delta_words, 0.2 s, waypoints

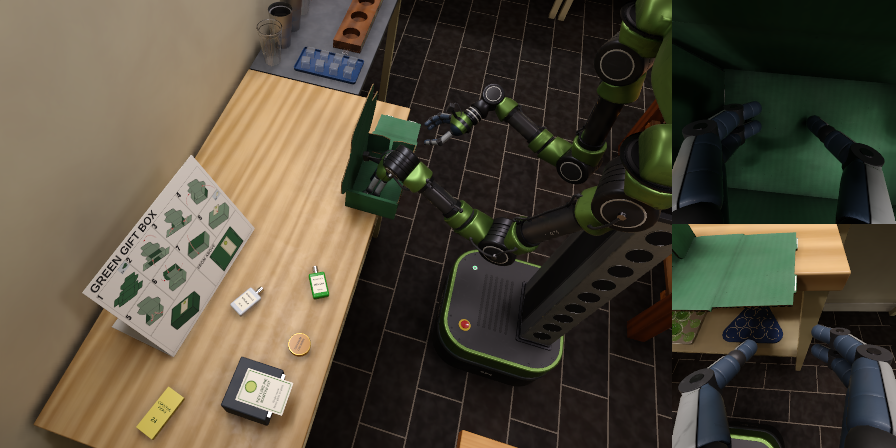R 362 1251 1145, -78 62 14, 18 0 98, 60, tips 0 -39 145, 12 38 146, -12 38 146. L 144 1206 883, -36 93 6, 30 6 95, 49, tips 0 34 146, 12 -33 147, -12 -33 147. Base. Camera 2089, 2 85 52, 100 -3 0

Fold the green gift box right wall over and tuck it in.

R left 1 down 2 tipaway 0 open 1t500499500i500500500m500500500 L right 1 down 16 near 1 tipright 1 open 13t500509501i500500500m500495502 B500500500
